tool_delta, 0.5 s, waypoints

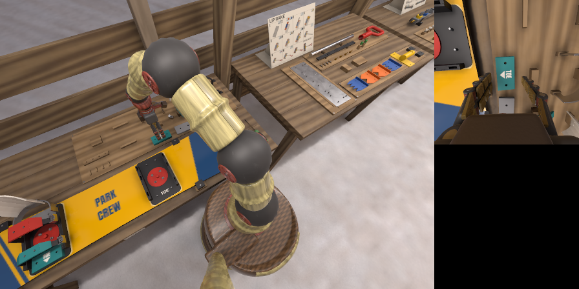R -313 782 509, 0 100 1, -51 -1 86, 74. Base. Camera 865, 0 88 48, 100 0 0

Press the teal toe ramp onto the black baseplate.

R500498518 B500500500
